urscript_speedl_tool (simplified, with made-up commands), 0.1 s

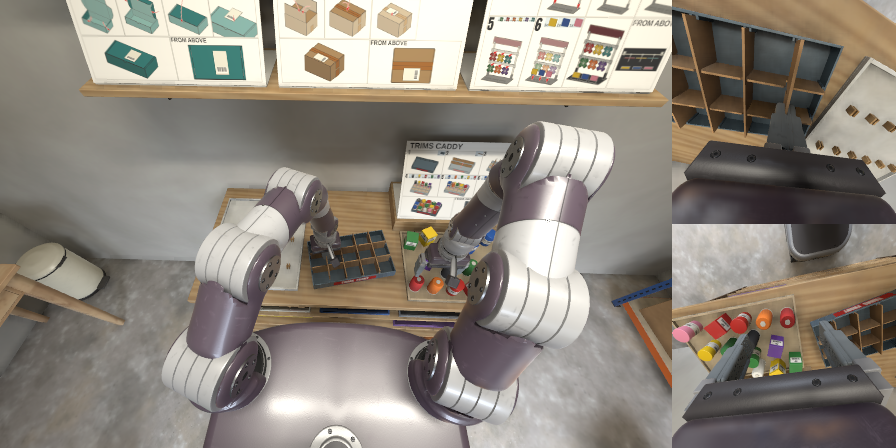R 288 708 318, 0 100 0, -100 0 4, 94. L -37 840 445, -2 100 9, -98 0 -18, 2. Base. Camera 1755, 0 82 57, 100 0 0

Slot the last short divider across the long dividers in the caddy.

right: speedl(in_tool([0.000, 0.000, 0.000, 0.00, 0.00, 0.00]), a=5)
right: rq_move(0)
left: speedl(in_tool([0.009, -0.002, 0.043, 0.00, 0.00, 0.00]), a=5)
left: rq_move(255)
set_base([0.000, 0.000, 0.00])
